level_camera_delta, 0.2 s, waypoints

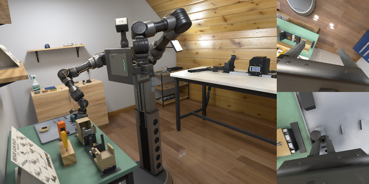R -535 657 1431, -22 97 -14, -54 0 84, 20. L 7 245 953, 0 100 0, 67 0 -74, 110. Base. Camera 1527, -2 27 96, 100 9 0

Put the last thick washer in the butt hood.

R500493500500501500493 L500500500 B500500500
